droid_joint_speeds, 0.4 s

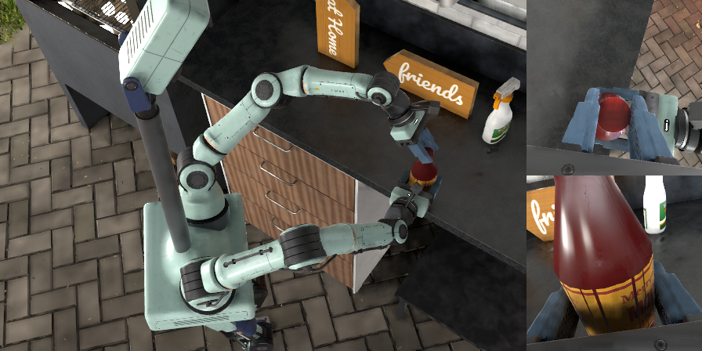R joints -6 41 2 91 105 37 33, 590 44 78, 60 78 -19, 79 -61 0, 69. L joints 2 40 46 55 137 -65 -6, 585 34 203, 47 -36 -80, -60 -80 1, 32. Torso joints 335. Camera 199 -896 1564, -2 57 -82, 99 -11 -11

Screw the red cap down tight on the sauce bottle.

[0.00, 0.00, 0.00, 0.00, 0.00, 0.00, 0.00, 0.38, -0.03, 0.28, 0.22, -0.56, 0.14, -0.44, -0.88, 0.81, 0.000]
